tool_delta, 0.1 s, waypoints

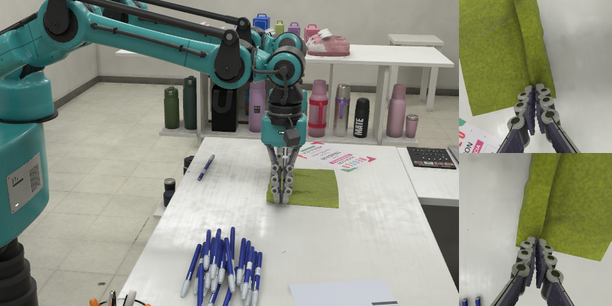R 107 462 1006, 1 100 -1, 99 -1 -13, 2. L 130 459 1180, -4 95 -32, -99 1 13, 2. Camera 1402, 0 35 94, 100 -1 0

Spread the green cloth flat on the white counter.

R501501501500500500501 L500500501500500500502
